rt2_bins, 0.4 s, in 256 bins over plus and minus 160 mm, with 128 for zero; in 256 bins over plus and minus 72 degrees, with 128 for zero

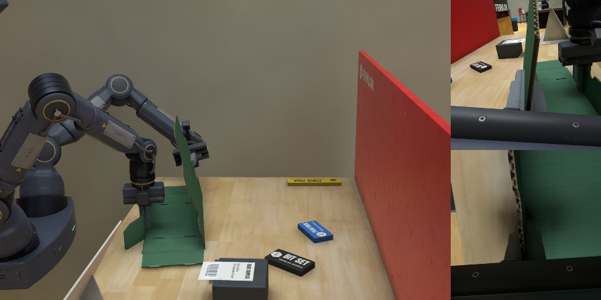R 426 -60 15, -1 0 -100, 100 5 -1, 3. L 551 112 140, 6 -100 1, -97 -6 -22, 2. Base. Camera 665 -1451 649, 0 96 -29, 100 -1 -4

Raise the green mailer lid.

0 128 128 128 128 128 128 254 165 130 130 127 151 128 254 128 128 128
